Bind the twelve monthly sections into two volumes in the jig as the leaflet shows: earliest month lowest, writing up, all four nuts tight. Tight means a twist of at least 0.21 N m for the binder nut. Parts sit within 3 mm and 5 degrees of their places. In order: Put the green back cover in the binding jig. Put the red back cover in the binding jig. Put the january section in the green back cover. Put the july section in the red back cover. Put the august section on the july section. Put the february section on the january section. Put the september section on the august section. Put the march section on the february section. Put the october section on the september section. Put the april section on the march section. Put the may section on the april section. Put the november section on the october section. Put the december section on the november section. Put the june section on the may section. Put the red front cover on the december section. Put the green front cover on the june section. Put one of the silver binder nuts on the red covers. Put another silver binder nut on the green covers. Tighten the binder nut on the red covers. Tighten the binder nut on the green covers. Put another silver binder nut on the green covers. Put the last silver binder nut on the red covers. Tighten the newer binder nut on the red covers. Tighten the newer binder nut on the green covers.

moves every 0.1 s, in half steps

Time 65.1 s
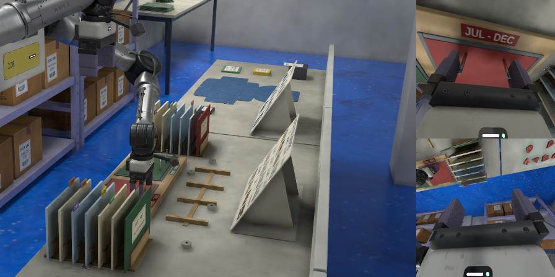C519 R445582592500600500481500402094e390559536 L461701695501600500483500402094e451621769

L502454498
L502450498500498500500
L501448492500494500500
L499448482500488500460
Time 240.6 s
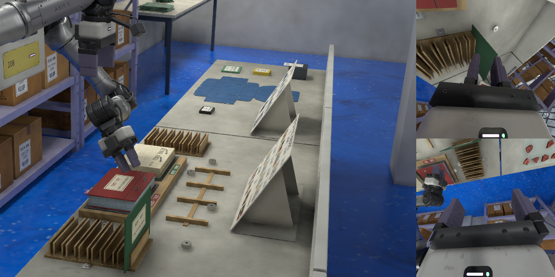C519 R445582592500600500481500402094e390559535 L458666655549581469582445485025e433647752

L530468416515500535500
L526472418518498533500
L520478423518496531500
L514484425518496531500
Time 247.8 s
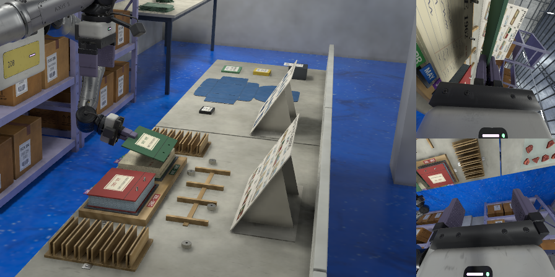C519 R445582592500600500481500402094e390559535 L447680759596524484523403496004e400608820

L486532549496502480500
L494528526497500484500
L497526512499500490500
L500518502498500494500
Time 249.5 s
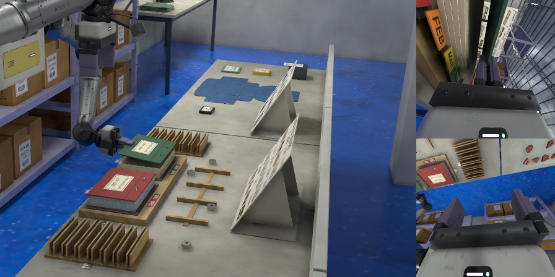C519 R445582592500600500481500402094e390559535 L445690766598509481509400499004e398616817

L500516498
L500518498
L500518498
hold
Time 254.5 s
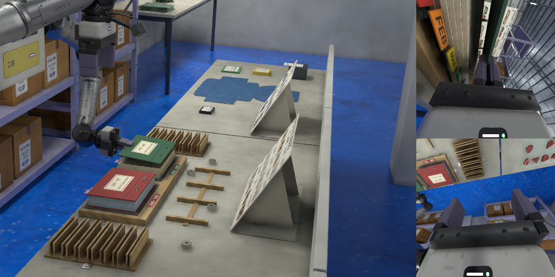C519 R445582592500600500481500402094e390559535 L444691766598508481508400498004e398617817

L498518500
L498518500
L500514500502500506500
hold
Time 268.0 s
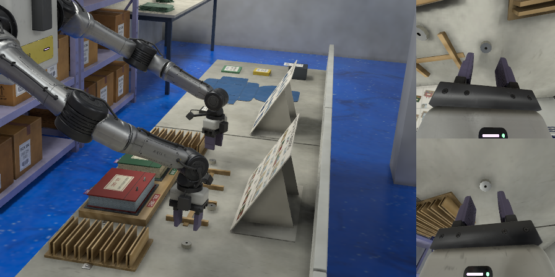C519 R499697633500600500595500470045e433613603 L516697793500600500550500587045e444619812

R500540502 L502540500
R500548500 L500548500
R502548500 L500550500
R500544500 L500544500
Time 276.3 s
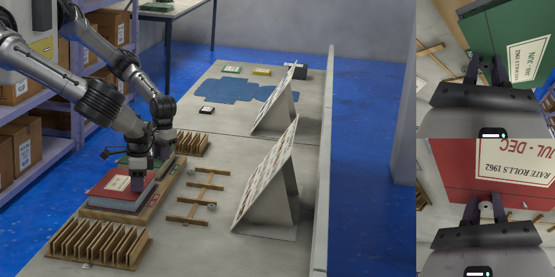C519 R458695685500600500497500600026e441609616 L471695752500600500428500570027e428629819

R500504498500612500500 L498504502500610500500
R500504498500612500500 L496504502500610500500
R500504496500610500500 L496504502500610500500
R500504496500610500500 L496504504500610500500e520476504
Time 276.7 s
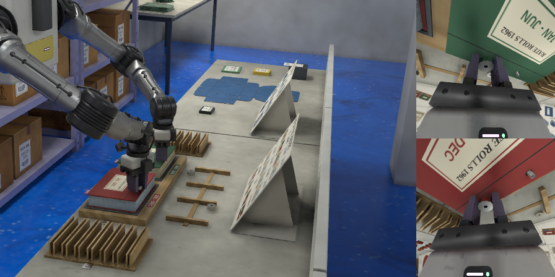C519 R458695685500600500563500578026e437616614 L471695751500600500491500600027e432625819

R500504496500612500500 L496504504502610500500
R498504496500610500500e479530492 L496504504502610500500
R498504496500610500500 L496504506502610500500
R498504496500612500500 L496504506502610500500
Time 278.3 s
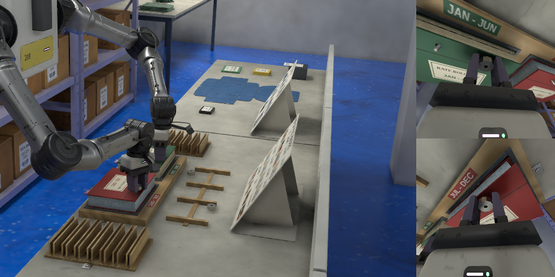C519 R458695685500600500424500435026e413646617 L470695752500600500491500400027e445608818

R498504504502612500500 L504504502500610498500
R498504504500610500500 L504504502500610498500e519476491
R498504504500606500510 L502504502500606500510
R500504504502582500500 L502504500500582500509
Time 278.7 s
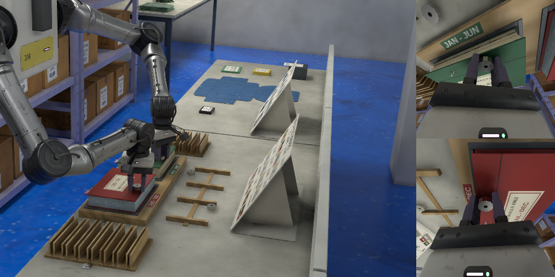C519 R458695685500600499400500500026e405653623 L470695752500600500429500429027e448604817

R500504504502556500500 L502504500500556500500
R500504502500530500500e491506509 L502504500500530500500
hold
hold
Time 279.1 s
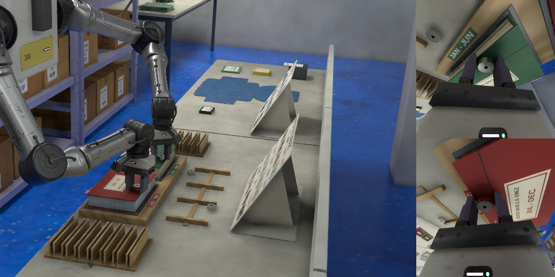C519 R458696685500600500406500535036e403655625 L470696752500600500409500458036e449603816

R500500500
hold
hold
hold
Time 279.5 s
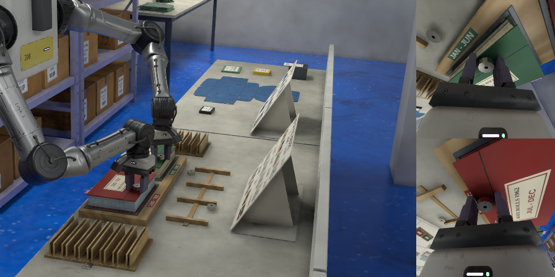C519 R458696685500600500406500535036e403655625 L470696752500600500409500458036e449603816

R500500500500468500500 L500500500500468500500
R500500500500434500500 L500500498500434500500
R500498498500410500500e532472468 L500500498500410500500
R500500498500398500500 L500500500500398500500
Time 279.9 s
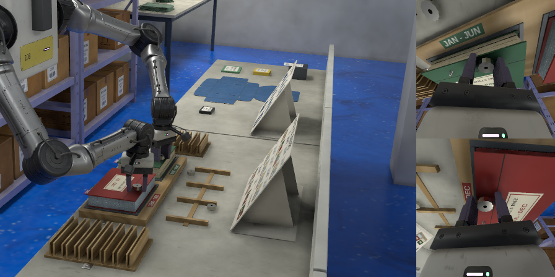C519 R458696685500600500401500485036e407651621 L470696752500600500441500419036e448605817

R500500498500392500500 L500498500500392500500
R500500502502390502500e538462473 L500498500500390500500
R500498500502390502500 L500500500500390500500
R502498498500392500500 L500500500500390500500
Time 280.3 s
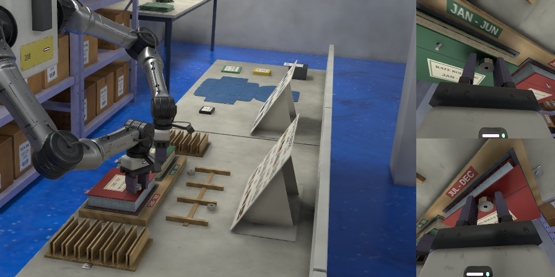C519 R458696685500600500435500424036e415644616 L470695752500600500508500400036e444609818

R500500500500390500500e535462483 L500500500502390500500
R498500502500390500500 L498500500502390500500
R500498500500390500500 L500500498500390498500e488514503
R500498500500390502500 L500500500500390500500
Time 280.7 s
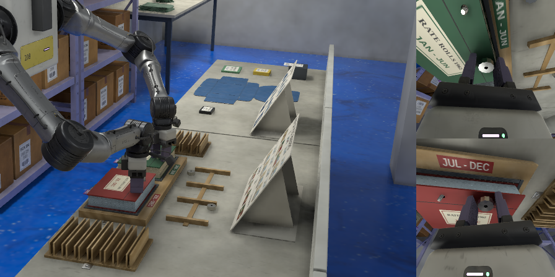C519 R458695685500600500522500402036e422636613 L470695752500600500584500446036e441613819

R500500500500392502500 L500500502500390500500
R500500500502392500500 L500500500500390500500
R500500500502390500500e530462496 L500500500500390500500
R500500500500390500500 L500500500500390500500
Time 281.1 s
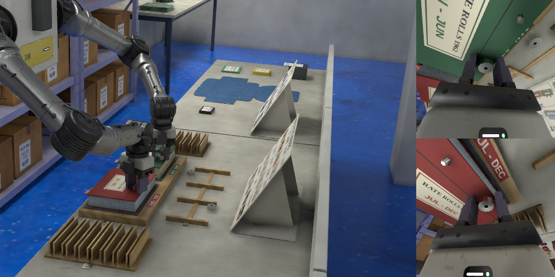C519 R458696685500600500586500448036e428628612 L470695752500600500597500525036e438617820

R502498500500390500500 L502500500500390500500
R500498502500390500500 L500500500500390500500e488516499
R500498500500390500500 L498500500500390500500
R500498500500390500500 L500498500500390500500
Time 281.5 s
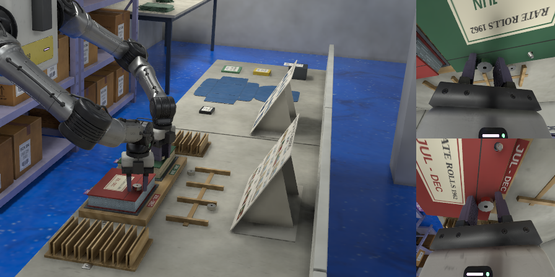C519 R458695685500600500596500527036e433621612 L470695752500600500548500587036e434621820

R500500500500390500500e525462508 L500500500500390500500
R500500500500390500500 L500500498500390500500
R500498500500390500500 L500500498500390500500
R500500500500390500500 L500500500500390500500e486518497
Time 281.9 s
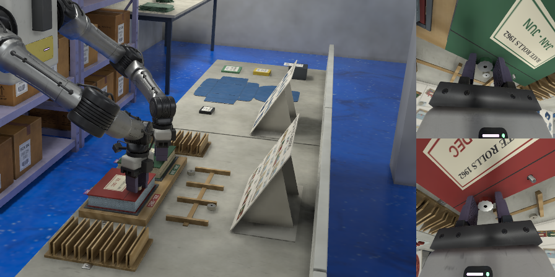C519 R458695685500600500546500589036e438613614 L470695752500600500469500595036e430626819

R500500500500390500500 L498500502500390500500
R500498500500390500500 L500500500500390500500
R500498500500390500500e519466515 L500500500500390500500
R500500500500396500464 L500500500500396500464
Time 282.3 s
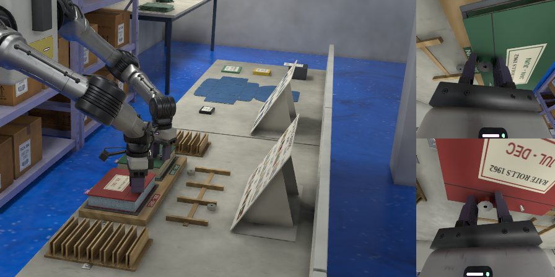C519 R458695685500600500467500594036e442607617 L470695752500600500410500543036e426631819

R502500500500418500500 L500500500502418500500
R500500500500450500500 L500500500500450500500
R498500498500504500500 L500500498500504500500
R498500500500552500500 L500500500500554500500e516482505
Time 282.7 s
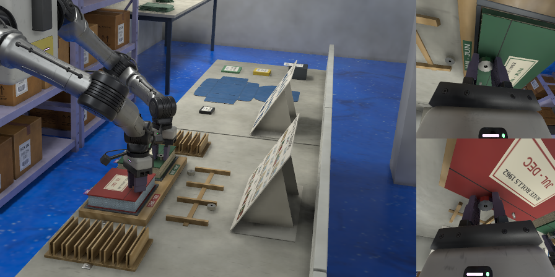C519 R458695685500600500449500586027e443604618 L471695752500600500403500525027e424633818

R498500500500588500500 L498500500500588500500
R498500500500604500500 L498500502500604500500
R498500500500610500500e485526489 L498500502500608500500
R498500502500612500500 L498500502500610500500
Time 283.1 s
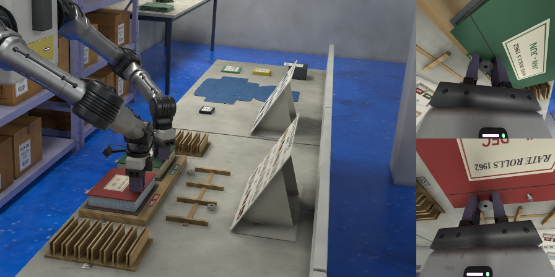C519 R458695685500600500522500598027e440609616 L471695752500600500446500584027e429628819

R498500500500612500500 L498500502500610500500
R498500500500612500500 L498500502500610500500
R498500502500612500500 L498500502500610500500e522474504
R498500502500610500500 L498500502500610500500
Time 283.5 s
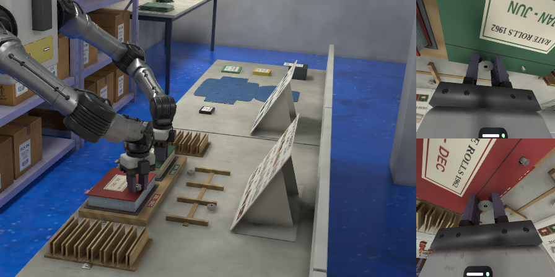C519 R458695685500600499587500550027e436617613 L471695751500600500525500597027e433623820

R498500502500610500500e481530493 L498500504500610500500
R498500502500610500500 L498500504500610500500
R498500502500610500500 L498500504500612500500
R498500502500610500500 L498500504502612500500
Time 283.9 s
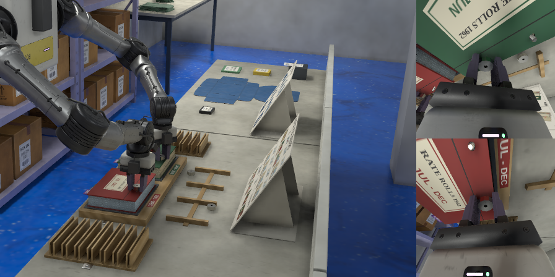C519 R458695685500600499596500471027e431624612 L471695751501600499588500548027e436619820

R498500502500610500500e476532498 L498500504502610500500
R498500502500610500500 L500500504502610500500
R498500502500610500500 L500500504500610500500e518476497
R500500502500610500500 L500500504500610500500
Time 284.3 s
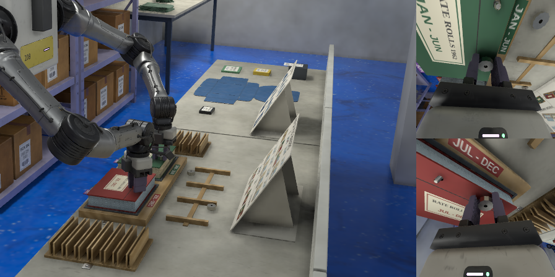C519 R458695685500600500545500411027e426631612 L470695751500600499595500469027e439615820

R500500502500610500500 L500500504502610500500
R500500502500610500500 L500500504502610500500
R500500502500610500500e471534510 L500500504500610500500
R500500502500610500500 L502500504500610500500
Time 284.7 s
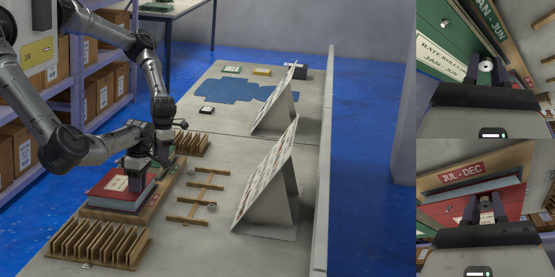C519 R458695685500600500465500406027e419639614 L470695751500600500542500409027e443611819

R500500502500610500500 L502500504500610500500
R500500502500610500500 L502500504500610500500e517478493
R498500502500610500500 L502500502500610500500
R498500502500610500500e466532522 L502500502500610500500
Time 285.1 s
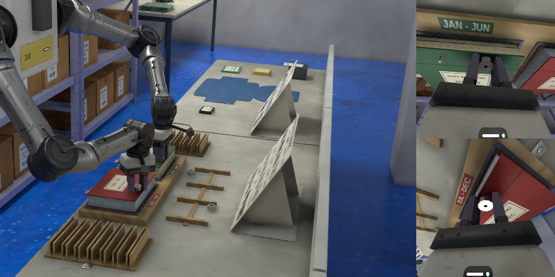C519 R458695685500600500408500461027e411647618 L470695752500600500463500407027e446607818

R498500502500610500500 L502500502500610500500
R498500502500604500510 L502500502500606500510
R498500502500582500509 L500500502500582500500
R498500502500556500500 L500500500498556500500
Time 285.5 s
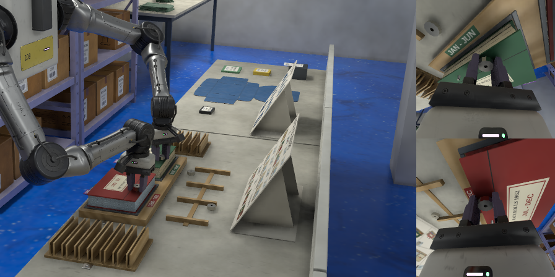C519 R458695685500600500404500528031e404654623 L470695752500600500413500451032e448604816

R498500502500528500500e493506508 L500500500498528500500
L500500500500510500500
L502500500
hold
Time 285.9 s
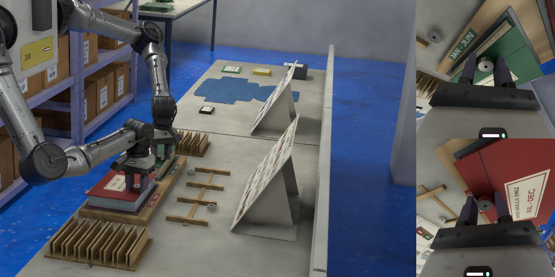C519 R458695685500600500406500535036e403654624 L471695752500600500409500459037e449603816

R500500500
hold
hold
hold
hold
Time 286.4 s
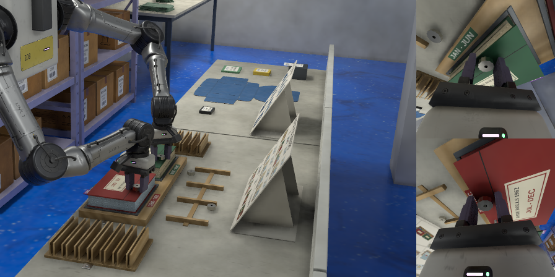C519 R458695685500600500406500535036e403654624 L470695752500600500409500459037e449603816

R500500500500468500500 L500500500500468500500
R500500500500434500500 L500500500500434500500e496506504
R500500500500410500500 L500500500500410500500
R500500500500398500500e538464471 L500500498500398500500
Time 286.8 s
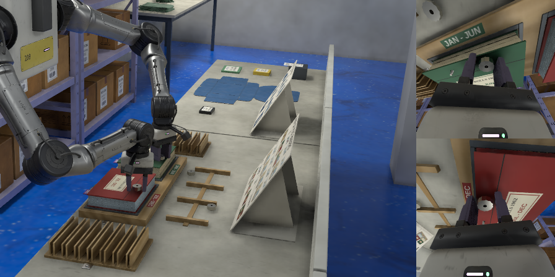C519 R458695685500600500401500485036e407651621 L471695752500600500441500419037e448605817

R500498500500392500500 L498500500500390500500
R500500498500390500500 L500500500500388500500
R500500500500390502500 L500500500500390500500
R500500500500390502500e538462481 L500500500502390500500
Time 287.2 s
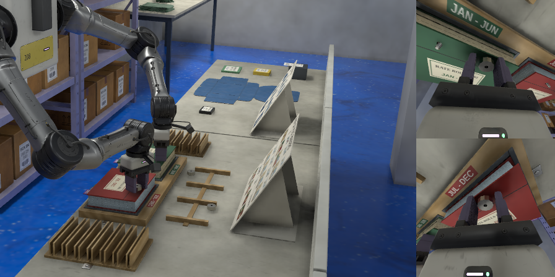C519 R458695685500600500443500418036e415644616 L470695752500600500518500402037e444609818

R502500500500392500500 L500500500500390500500
R500498498500390500500 L500500498500390500500
R498498500500390500500e533460488 L498500502500390500500
R500500500500390500500 L500500500500390500500
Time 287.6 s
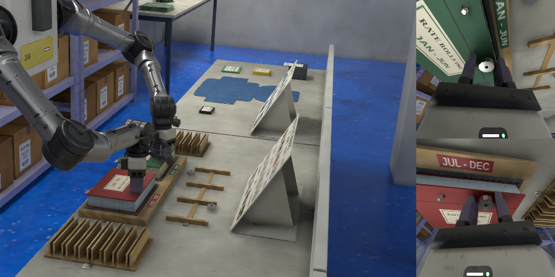C519 R458695685501600500521499402036e422635613 L470695752500600500584500446037e441613819

R502500500500390502500 L502500500500390500500e490514501
R500500500500390502500 L500502500500390500500
R500498502502390500500 L500500500500390500500
R500498500502390500500 L498500500500390500500
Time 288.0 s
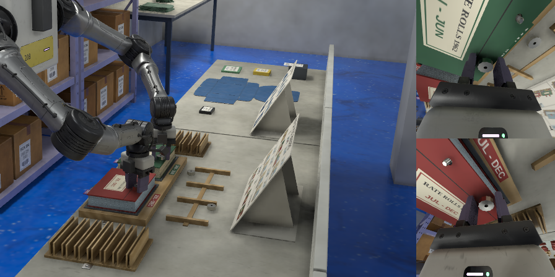C519 R458695685500600500586500449036e428628612 L470695752500600500597500525037e438617820

R500500500500392500500e528460502 L500500500500390500500
R500500500500392500500 L500500500500390500500
R502500500500390500500 L500500500500390500500
R500500500500390500500 L500500500500392500500
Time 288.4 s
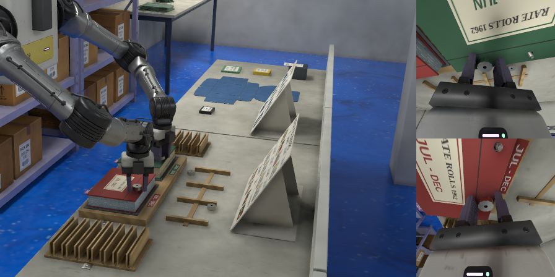C519 R458695685500600500599500517036e434620612 L470695752500600500557500582037e434621820

R500500500500390500500 L500500500500390500500e488518499
R500498500500390500500 L500500500500390500500
R500498500500390500500e523462512 L500500500500390500500
R500500500500390500500 L500500498500390500500
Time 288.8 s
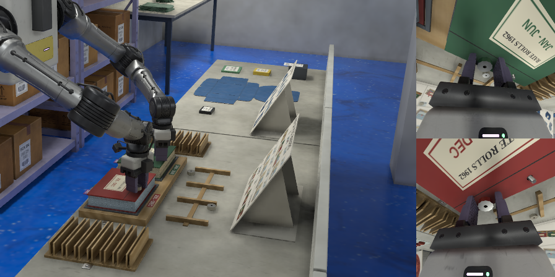C519 R458695685500600500555500583036e438613614 L470695752500600500479500598037e431625820

R500500500500390500500 L500500500500390500500
R500500500500390500500 L500502500500390500500
R500500500500390500500 L498502500500390500500e482522495
R500500500500394500464 L500500500500394500463
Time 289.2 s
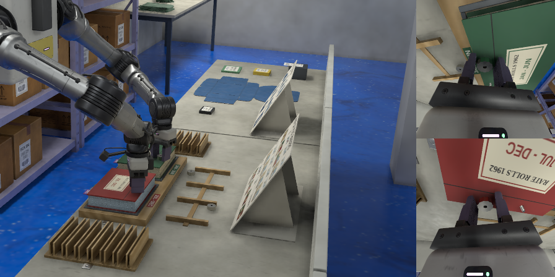C519 R458695685500600500468500595036e442607617 L470695752500600500410500543037e427631818

R500498500500416500500 L502498500500418500500
R500498500500450500500 L500500500500450500500
R500500500500504500500e502496502 L500500500500504500500
R500500502500554500500e496510498 L498500500500554500500
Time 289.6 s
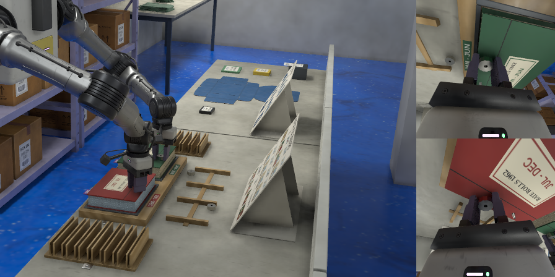C519 R458695685500600500449500586027e444603619 L471695752500600500403500525027e425633818

R500500502500586500500 L498500500500586500500
R500500502500604500500 L498500500500602500500
R500500502500610500500 L498502500500610500500e524472506
R500500502500612500500 L498502500500612500500
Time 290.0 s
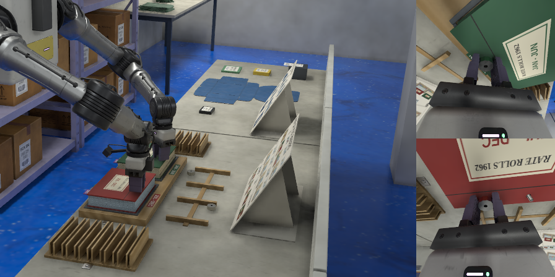C519 R458695685500600500512500599026e441609616 L471695752500600500438500578027e429628819

R500500502500612500500 L498502502500612500500
R500500500500612500500e483530491 L498500502500614500500
R500500500500610500500 L500500502500612500500
R500500500500610500500 L500500502500612500500
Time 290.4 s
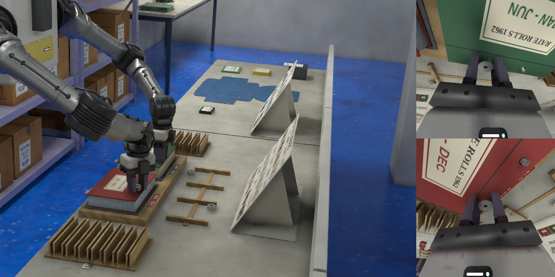C519 R458695685500600500586500551026e437616614 L470695751500600500524500597028e432624820

R498500500500610500500 L500500502500612500500
R498500500500610500500 L500500502500612500500e520476500
R498500500500610500500 L502500502500612500500
R498500500500610500500e478532498 L502500502500612500500
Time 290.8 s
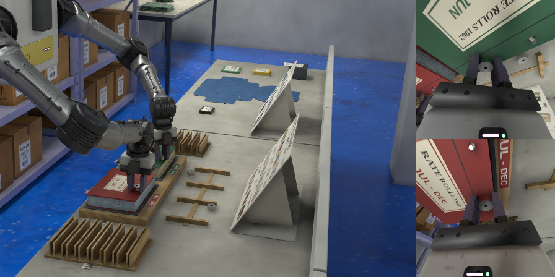C519 R458695685500600500596500471026e431624612 L470695752500600500588500548027e436619820

R498500500500610500500 L502500502500612500500
R498500502500610500500 L502500500500612500500
R498502502500610500500 L500500500500612500500
R498502502500610500500e474534504 L500500500500610500500
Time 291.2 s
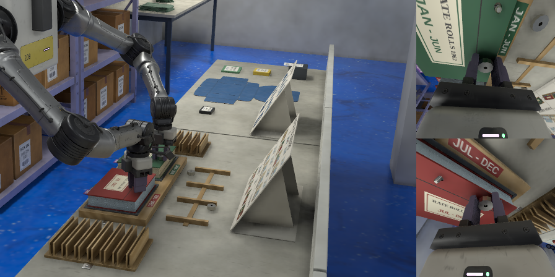C519 R458695685500600500554500416026e426631612 L470695752500600500598500480028e439615820

R498502502500610500500 L500500500500612500500e518478495
R498502502500610500500 L498500500500612500500
R498502502500610500500 L498500500500614500500
R498502502500610500500 L498500500500612500500
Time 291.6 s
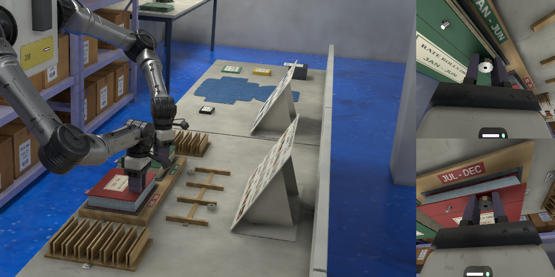C519 R458695685500600500466500406026e419639614 L471695752500600500543500410027e443611819

R498502502500610500500e469536514 L498500502500610500500
R498502502500610500500 L498500502500612500500e519476493
R498502502500610500500 L498500502500612500500
R498502502500610500500 L500500502500612500500
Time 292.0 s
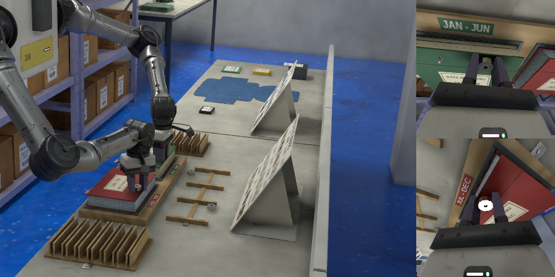C519 R458695685500600500408500461026e412646617 L470695752500600500464500407028e446607817

R498502502500610500500 L500500502500612500500
R498502502500606500510e466532529 L500500502500608500510
R498502502500584500500 L500500502500586500508
R498502502500556500500 L502500500500558500500
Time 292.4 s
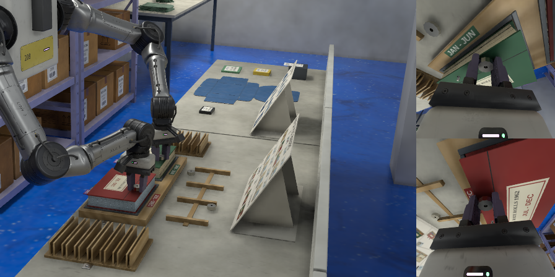C519 R458695685500600500403500524026e405653623 L470695752500600500415500447027e449603816

R498502502500526500500 L500500500500528500500
R502500502500508500500 L500498500500510500500
hold
hold
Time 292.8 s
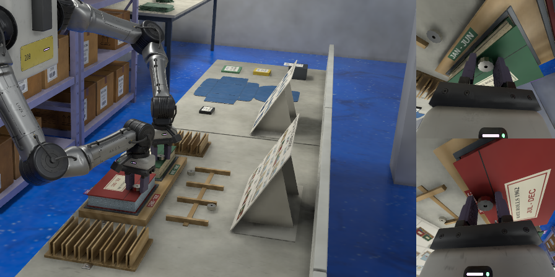C519 R458696685500600500406500535036e403654624 L470695752500600500409500458036e449603816

hold
hold
R500498500500468500500 L500500500500468500500
R500498500500434500500e526478476 L500500500500434500500
R500500498500410500500 L500500500500410500500
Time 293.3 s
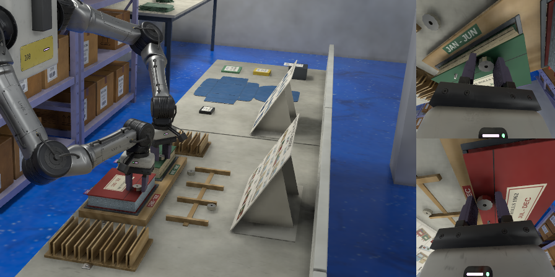C519 R458695685500600500400500504036e406652622 L470695752500600500427500432036e448604817

R500500498500398500500 L500500500500398500500
R500500500502392500500e536464473 L500500500500392500500
R500500500500390500500 L500500500500390500500
R502500498500392500500 L502500498500390500500
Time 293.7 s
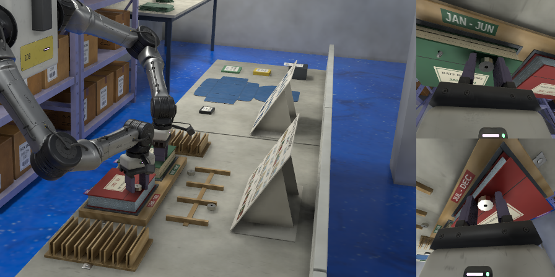C519 R458696685500600500428500431036e414645616 L470695752500600500498500400036e445608818

R500500500500392502500e536462481 L500502500500390500500e490514503
R500500500500390500500 L500502502500390500500
R500498500500390500500 L502500500500390500500
R500498500502390502500 L498500500500390500500
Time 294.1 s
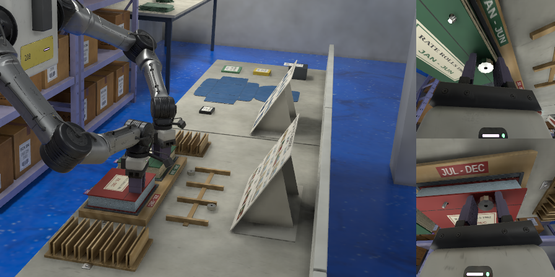C519 R458696685500600500490500400036e421637613 L471695752500600500564499423036e442612819

R500500500500390502500e533460490 L498500500500390500500
R500500500500390500500 L500500500500390500500
R502498500500390500500 L502500500500390500500
R500500500500390500500 L500500500500390500500
